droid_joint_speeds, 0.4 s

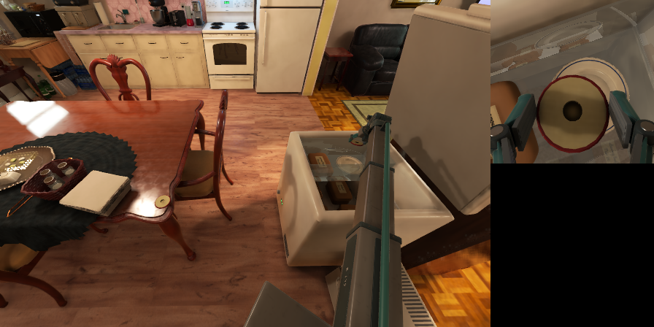R joints -3 90 244 244 6 -65 166, 1093 85 209, 42 13 -90, 28 -96 0, 70. Torso joints 532. Base. Camera 22 213 907, 58 36 -73, 54 -84 0

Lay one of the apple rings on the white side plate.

[0.01, -0.05, 0.002, 0.002, -0.01, 0.03, 0.00, 0.30, 0.000, 0.000, 0.000, 0.000]
